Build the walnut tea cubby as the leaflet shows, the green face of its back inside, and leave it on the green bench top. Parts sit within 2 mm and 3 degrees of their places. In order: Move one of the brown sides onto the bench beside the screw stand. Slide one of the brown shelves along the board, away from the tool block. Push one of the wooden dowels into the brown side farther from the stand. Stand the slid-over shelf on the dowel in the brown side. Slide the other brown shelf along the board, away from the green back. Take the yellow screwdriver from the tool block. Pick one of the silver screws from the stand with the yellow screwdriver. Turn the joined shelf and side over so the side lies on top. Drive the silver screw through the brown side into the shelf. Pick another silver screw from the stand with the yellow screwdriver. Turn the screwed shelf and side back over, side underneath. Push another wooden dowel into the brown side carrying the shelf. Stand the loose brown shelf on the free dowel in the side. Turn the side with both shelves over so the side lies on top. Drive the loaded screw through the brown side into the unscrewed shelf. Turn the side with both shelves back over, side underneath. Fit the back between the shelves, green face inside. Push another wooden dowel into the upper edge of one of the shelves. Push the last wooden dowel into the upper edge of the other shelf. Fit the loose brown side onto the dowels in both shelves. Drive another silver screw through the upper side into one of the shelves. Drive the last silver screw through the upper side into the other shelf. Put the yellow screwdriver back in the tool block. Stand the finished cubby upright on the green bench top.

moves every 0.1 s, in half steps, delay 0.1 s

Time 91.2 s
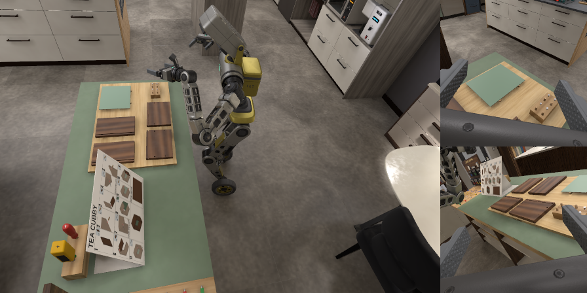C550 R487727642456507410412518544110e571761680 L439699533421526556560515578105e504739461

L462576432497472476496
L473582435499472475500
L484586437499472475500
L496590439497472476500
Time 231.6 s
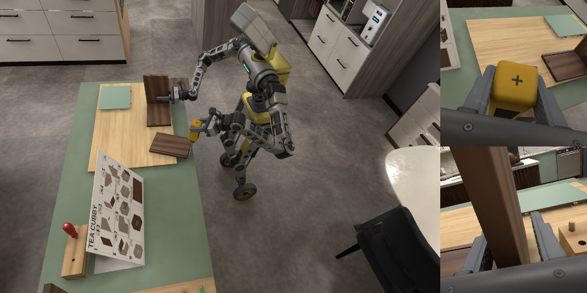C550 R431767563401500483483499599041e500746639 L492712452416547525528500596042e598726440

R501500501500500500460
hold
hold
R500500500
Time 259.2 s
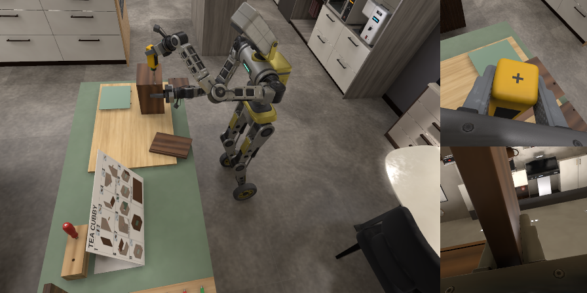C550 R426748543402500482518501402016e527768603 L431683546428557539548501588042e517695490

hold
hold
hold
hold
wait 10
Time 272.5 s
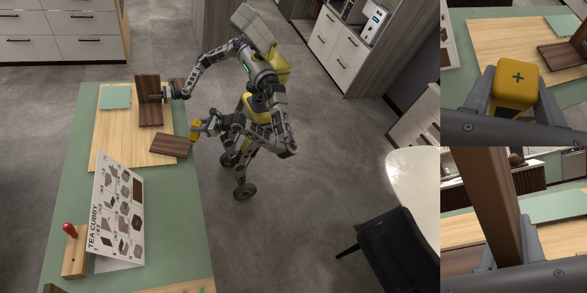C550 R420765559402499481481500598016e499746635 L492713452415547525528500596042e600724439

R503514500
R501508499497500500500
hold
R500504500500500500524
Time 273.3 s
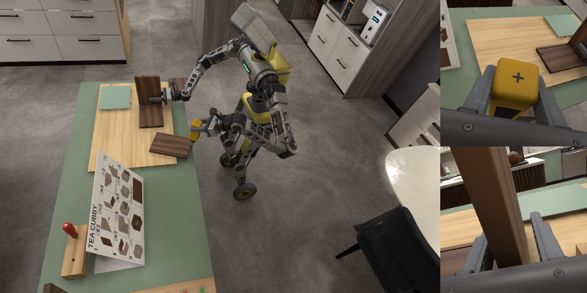C550 R420768559402500481481500598040e500748634 L492713452415547525528500596042e601724439

hold
R504500501
R530500506
R558498510
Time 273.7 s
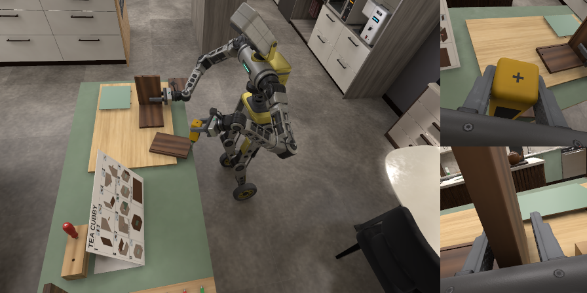C550 R421768559402500481481500598040e500748634 L492713452415547525528500596042e601724439

R571498514
R571498514
R570498515
R566498514
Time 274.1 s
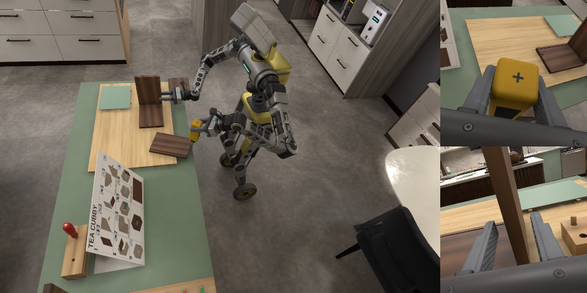C550 R436768562402500480480500598040e504750640 L492713452415547525528500596042e600724439

R541500508
hold
R500500500
hold
R502496504
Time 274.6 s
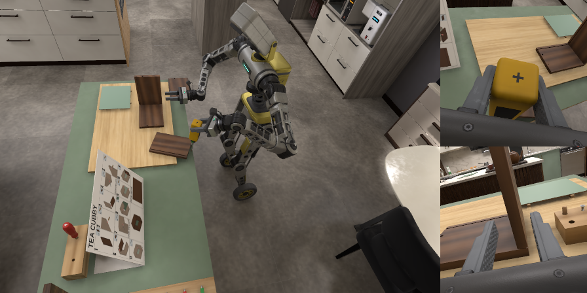C550 R443768564402500481481500598040e508751644 L492713452415547525528500596042e600724439

R505488521
R510482542501500499500e502474542
R514478556504494490500
R515476560508488483497
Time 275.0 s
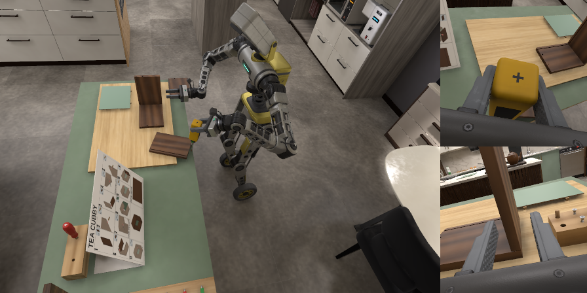C550 R444765568402500481481500598040e508748648 L492713452415547525528500596042e600724439

R511482548510486477500
R507492531511484473500
R505496524511482473500
R505494524511482473497
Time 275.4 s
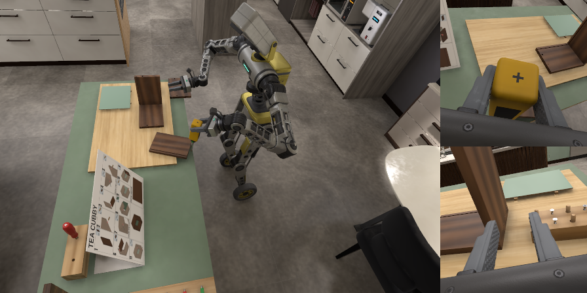C550 R447762578406518471470497595037e510735663 L492713452415547525528500596042e600724439

R505494524513482471500
R507496525513482471500
R508496527513484471500
R510496525513484471497
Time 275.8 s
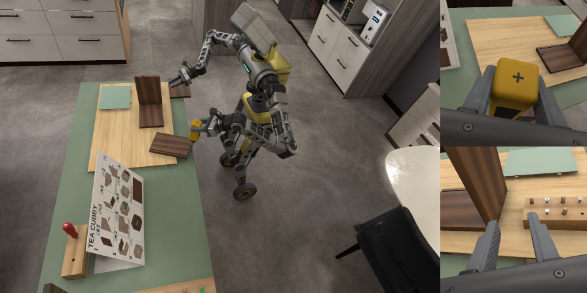C550 R448761584417540462457496590034e512721672 L492713452415547525528500596042e600724439

R510496525513482471500
R510496525513482471500
R508494521509486476500
R505496515506490481500
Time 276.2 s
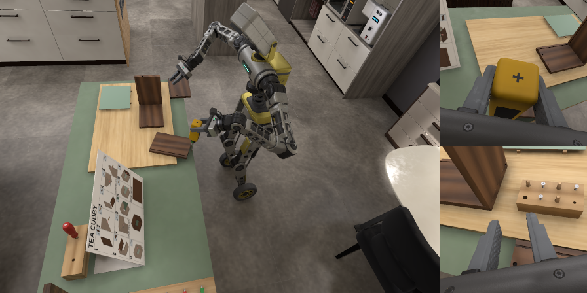C550 R450759590434562457444498583031e516709678 L492713452415547525528500596042e600724439

R503500508504494490500
hold
hold
hold
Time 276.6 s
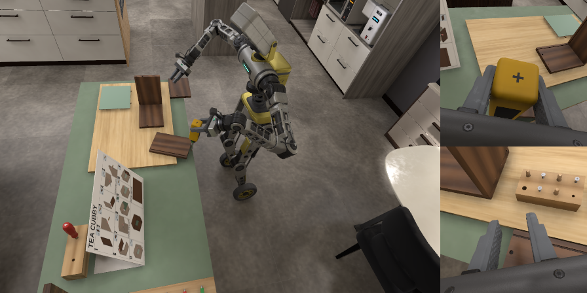C550 R451759591440567456441500580031e516708678 L492713452415547525528500596042e600724439

B504500495
B514500482
R499502501 L497500500 B527499464
L493502502 B538498449
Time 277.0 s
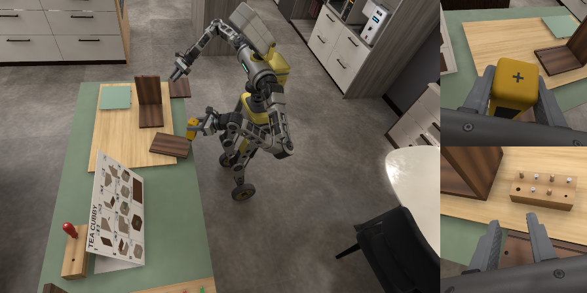C550 R449759595438566458444500583031e517708679 L485712455416547528532500595042e596724438

R497502503 B544498441
B545498440
B540498447
B530498460
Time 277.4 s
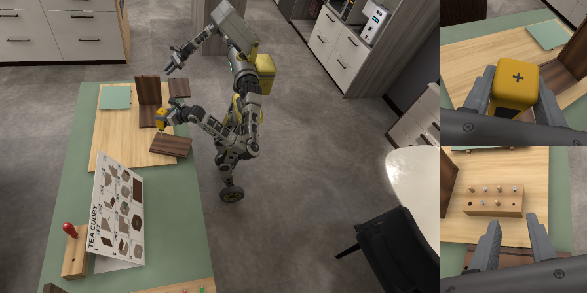C550 R436759616432567471461500592031e520708686 L444713471423547544549500587042e547724434

B516499477
R504498498
L507496495
R501498499
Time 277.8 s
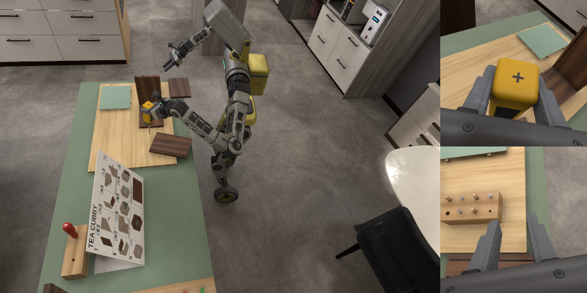C550 R434759621430567473464500593031e521708687 L437713476425547547553500585042e537724434

L500500500
hold
hold
hold
R499500499 L507490522497500494500
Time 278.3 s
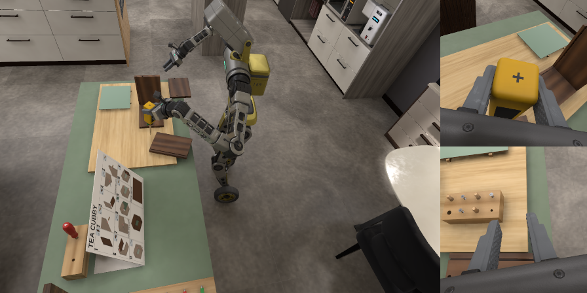C550 R434759620430567473464500593031e521708687 L438713475425547547553500585042e539724434

L515482546492500488500
R500500500 L520474561489500485500e459468498
L523474567488502484500e434488510
L523472575491502483500
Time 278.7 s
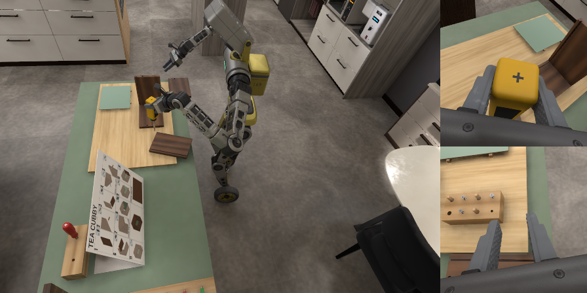C550 R434759620430567473464500593031e520709687 L441709486430557544553500585042e530718434

L527464587489502485500
L528458594491502489500
L527456598495500493500
L527456598500500500500
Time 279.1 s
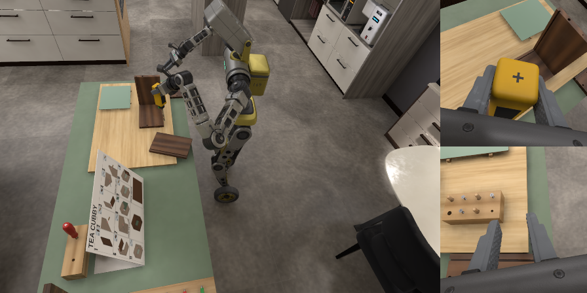C550 R434759620430567473464500593031e520709687 L446703502437566540554500584042e514716439

L526454599506502508500
L522456601508502512500
L516462604508502512500
L511470607509502511500
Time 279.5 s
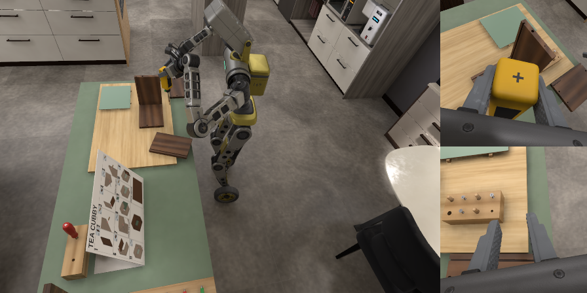C550 R434759620430567473464500593031e520709687 L451694523435563542554500584042e496710450

L502482607506500508500
L492492607505500507500
L484500607
L481504607
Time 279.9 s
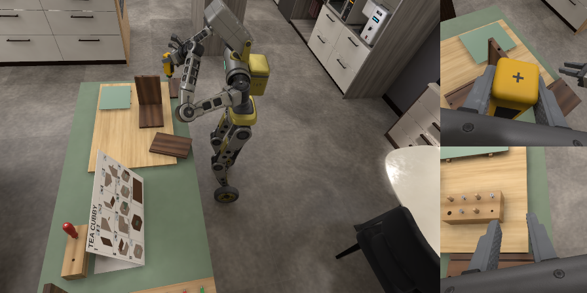C550 R434759620430567473464500593031e520709687 L451690547431557544554500584042e482704467

L479506606
L475510604
L469514602
L462518598500502500500
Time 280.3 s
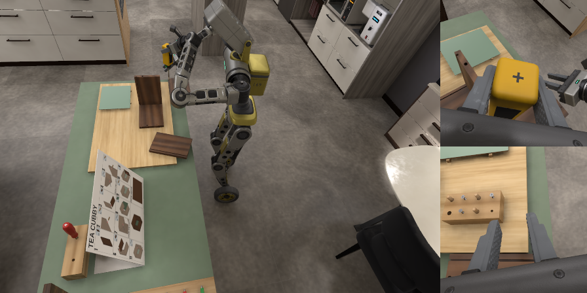C550 R434759620430567473464500593031e520709687 L446692570431556545554500584042e474700486

L452524591
L440532581500502500500
L429540568500504500500
L420546557503506500500
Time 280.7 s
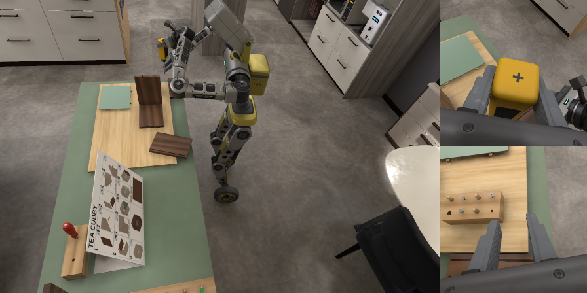C550 R434759620430567473464500593031e520709687 L436697591431557545555501583042e472700502

L416550548
L420558540500504500500
L436572531500504500500
L456580519
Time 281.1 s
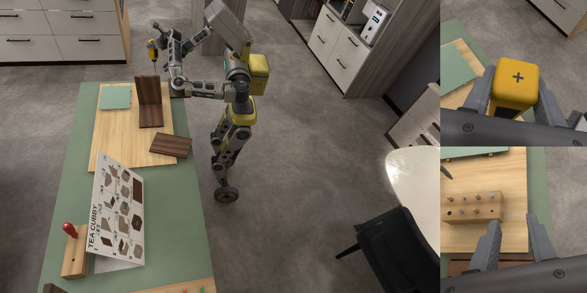C550 R434759620430567473464500593031e520709687 L417710603433556548558500581042e472706513

L478574507
L493556499
L498528496
hold
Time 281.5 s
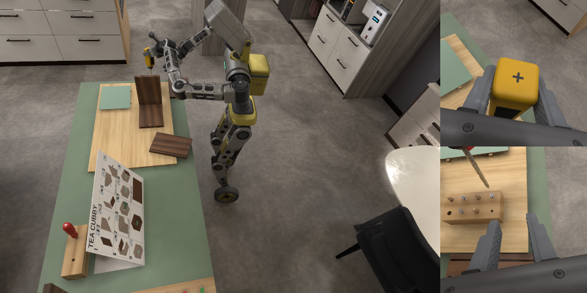C550 R434759620430567473464500593031e520709687 L413724605433556548559500581042e473712513

hold
hold
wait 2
L503498497
hold
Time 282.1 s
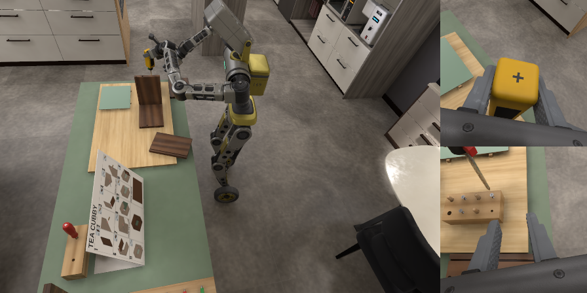C550 R434759620430567473464500593031e520709687 L413725605433556548559500581042e473713513

hold
hold
L500504500
L500510500
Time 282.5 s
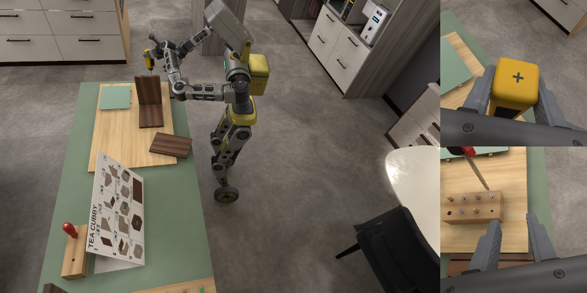C550 R434759620430567473464500593031e520709687 L413725605433556548559500581042e473713512

L497514500499502499500
L497514500
hold
hold
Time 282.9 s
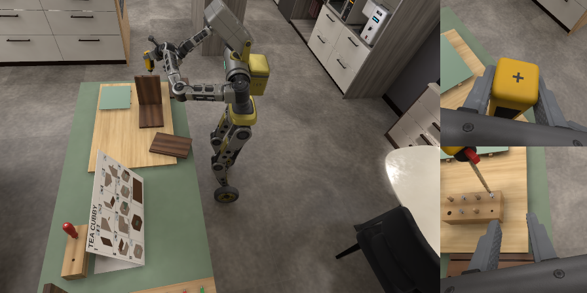C550 R434759620430567473464500593031e520709687 L413728605434557549559500581042e473714512

hold
hold
L501502501
L501504501
L503506500
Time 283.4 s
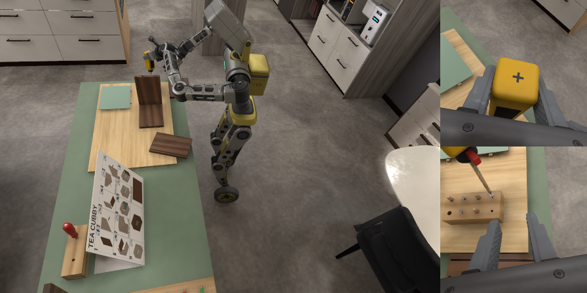C550 R434759620430567473464500593031e520709687 L413728605434557549559500580042e473714513

L501506499
L500508500
L500506500
hold
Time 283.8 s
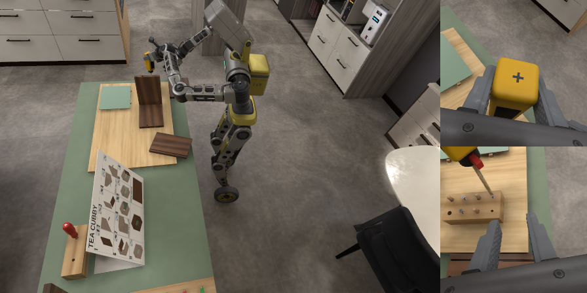C550 R434759620430567473464500593031e520709687 L413729605434557549559500580042e474715512

hold
L499506499
hold
hold
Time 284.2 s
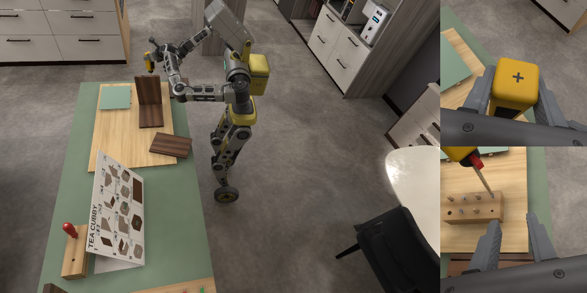C550 R434759620430567473464500593031e520709687 L413729605434557549559500580042e474715512

hold
L500506500
hold
hold
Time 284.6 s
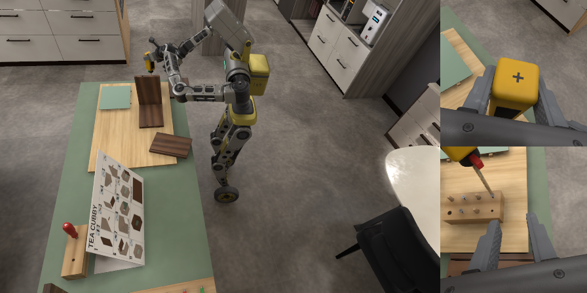C550 R434759620430567473464500593031e520709687 L413729605434557549559500580042e474716512

hold
L500492500
L500478500
L500464500
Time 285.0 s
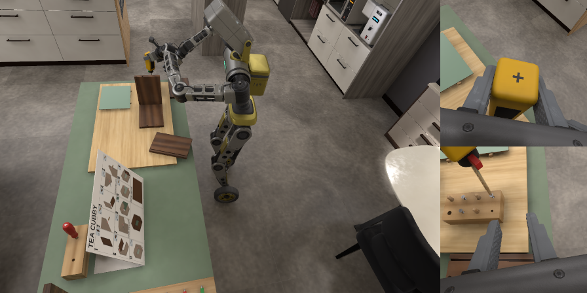C550 R434759620430567473464500593031e520709687 L413729605434557549559500581042e474715512

L500462500
L500462500
L500466500
L500478500
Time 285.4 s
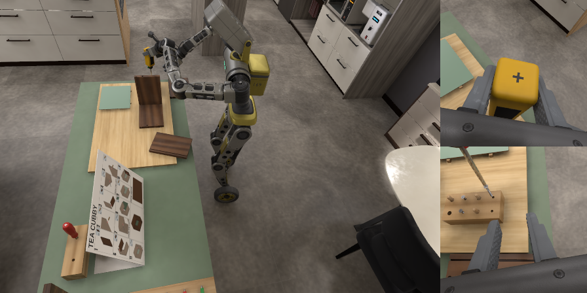C550 R434759620430567473464500593031e520709687 L413721605434557549559500580042e473711513

hold
hold
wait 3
L503500500
hold
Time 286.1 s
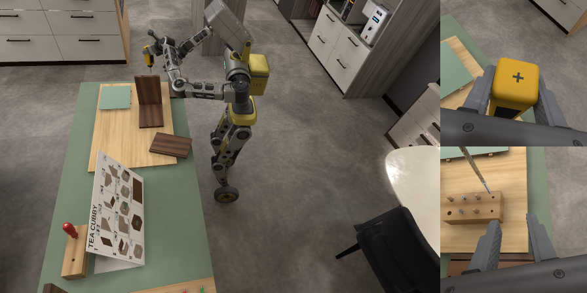C550 R434759620430567473464500593031e520709687 L413719605434557549559500580042e473710514

hold
hold
L518482489500498500500
L536464479
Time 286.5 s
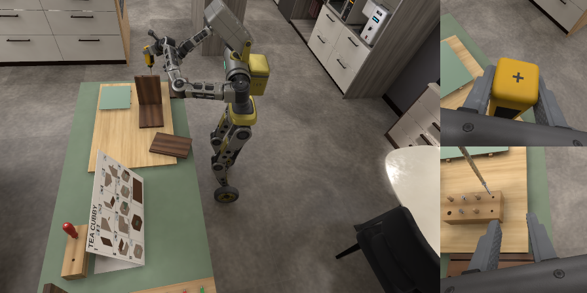C550 R434759620430567473464500593031e520709687 L414720605434557548559500581042e473710514

L555446469501498501500
L568438462500496500500
L573434456500496500500
L573434450500496500500
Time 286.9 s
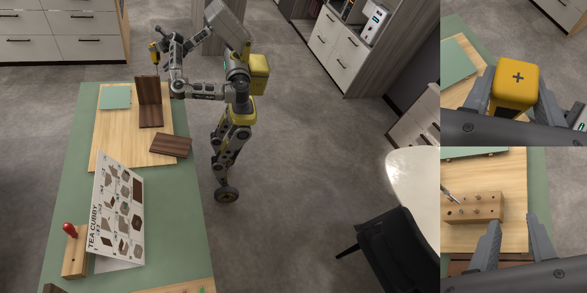C550 R434759620430567473464500593031e520709687 L426708598433557547557500582042e472706507

L568440440
L562446429500496500500
L553456418
L545466409e510500433
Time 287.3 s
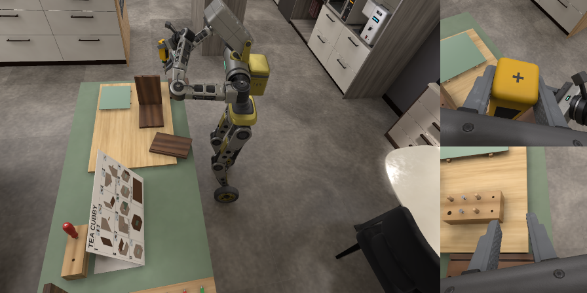C550 R434759620430567473464500593031e520709687 L442695582431557545555500583042e472700495

L535476399
L528484395
L524488394
L521490394
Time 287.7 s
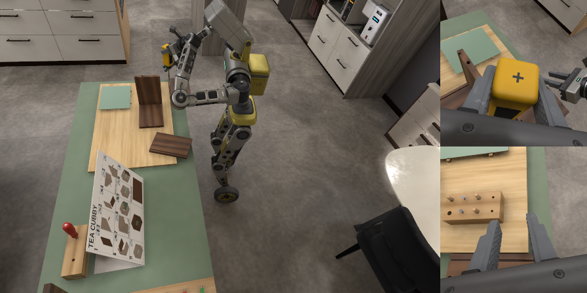C550 R434759620430567473464500593031e520708687 L448691563431557545555500583042e475702482

L519488393
L516488393
L508486393500500503500
L498484393502498504500
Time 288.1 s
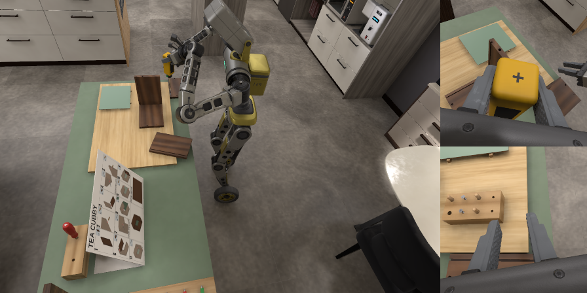C550 R434759620430567473464500593031e520708687 L452689537431556545555500583042e488706459

L487482393503498503500
L478482396503498503500
L473492396503498506500
L471504398503498506500e573532453
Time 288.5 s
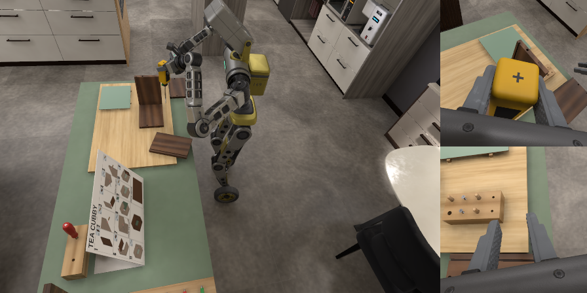C550 R434759620430567473464500593031e520708687 L449686517429554546554500584042e499709448

L473524402503500506500e576538461
L473542408503500506500e583536465
L475558415502498504500
L479566422502498504500
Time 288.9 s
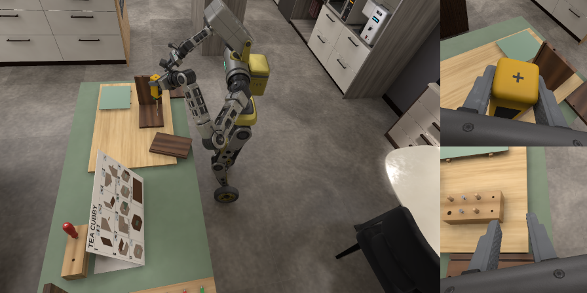C550 R434759620430567473464500593031e520709687 L443692496427550547554500584042e516717438

L481570426503498503500
L480570427501498501500e555538499
L483560438501498501500
L487544455
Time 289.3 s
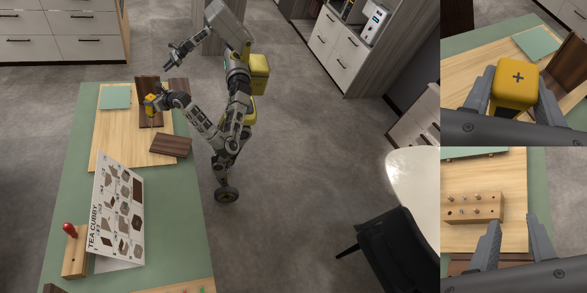C550 R434759620430567473464500593031e520708687 L438707480425548547553500585042e532724435

L495522476
hold
R500500500
hold
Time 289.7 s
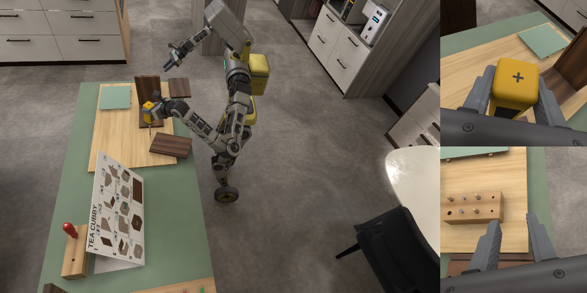C550 R434759620430567473464500593031e520708687 L437712475425547546552500585042e535728436

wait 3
L500498503500500503500
hold
L500498500
hold
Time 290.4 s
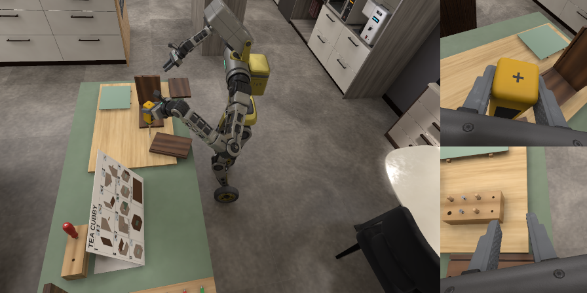C550 R434759620430567473464500593031e520708687 L437712476425547546553500585042e535729437

hold
B496500505
B485500518
B471499536
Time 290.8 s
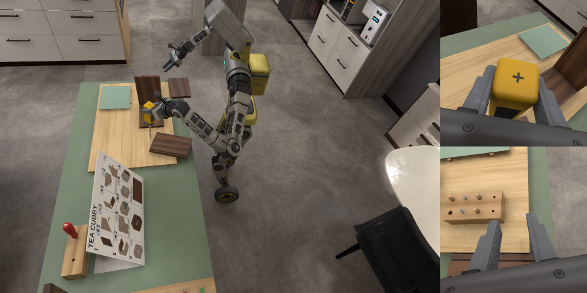C550 R434759619431567473463500593031e520708687 L439712474424547545552500586042e536729436

R504496498 L510494498 B459498551
R504496498500498500500 B452497559
R501498499 L504498498 B452498559
B459498552
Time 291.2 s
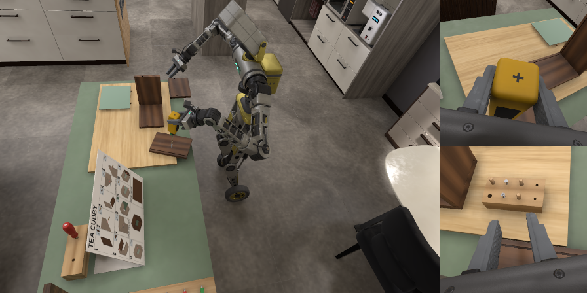C550 R445759601436567462448500586031e519708682 L472712459418547533538500593042e570729437

B470499538
L494500503 B485499519
R497504503 L493500505
hold
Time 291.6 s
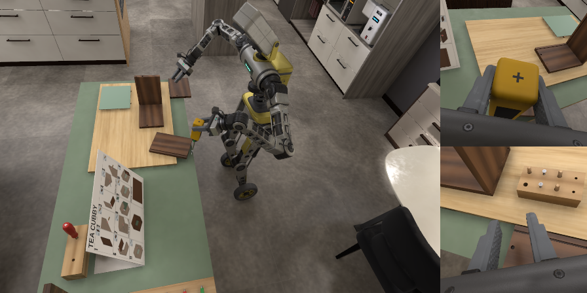C550 R453759592440567456441500580031e518709679 L494711453415546525529500596042e598729441

R499502501500502500500
hold
R501498501500500500500
hold
